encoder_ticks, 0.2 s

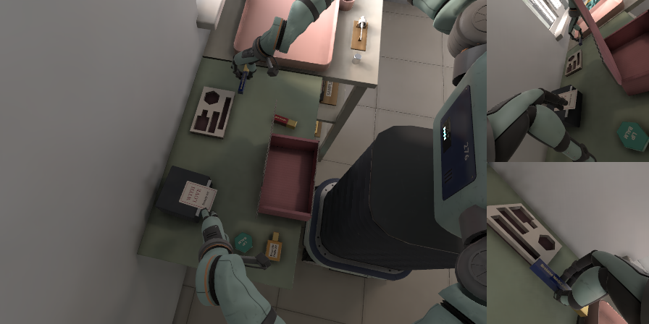R joints 81 69 -87 101 62 -58 90, 591 -259 58, 0 0 -100, 100 -4 0, 12, tips 13 26 104, 18 50 105, 3 51 105. L joints 50 64 -30 100 107 -78 3, 544 236 133, 0 -1 -100, -57 82 0, 81, tips 13 10 103, 18 -89 104, 3 -90 105. Torso joints 188. Base. Camera 459 308 819, 9 -35 -93, -98 -21 -2
2970,2829,1057,3196,2756,1393,3071,12,13,26,104,18,50,105,3,51,105,2621,2773,1707,3188,3269,1164,2083,81,13,10,103,18,-89,104,3,-90,105,188,0,0,2048

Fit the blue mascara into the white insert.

2974,2820,1056,3191,2760,1385,3073,0,14,34,102,18,46,104,4,49,104,2617,2772,1710,3177,3275,1165,2069,81,13,10,103,18,-89,104,3,-89,105,188,6,17,2048
